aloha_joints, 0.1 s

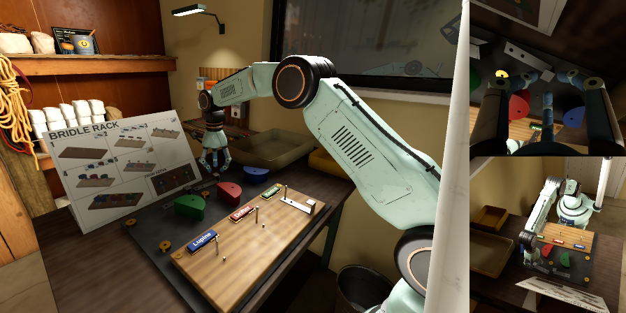R joints -5 35 62 -1 71 92, 599 54 75, 0 0 -100, 5 -100 0, 38, tips 0 -27 146, 23 13 146, -23 13 146. Torso joints 132. Base. Camera -48 410 446, 75 -52 -41, -56 -83 0
[-0.091, 0.614, 1.090, -0.021, 1.235, 1.614, 0.27, 0.000, -0.027, 0.146, 0.023, 0.013, 0.146, -0.023, 0.013, 0.146, 0.132, 0.000, 0.000, 0.000]

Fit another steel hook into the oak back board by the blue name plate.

[-0.089, 0.628, 1.117, -0.021, 1.192, 1.613, 0.26, 0.000, -0.027, 0.146, 0.022, 0.013, 0.146, -0.023, 0.013, 0.146, 0.132, 0.000, 0.000, 0.000]
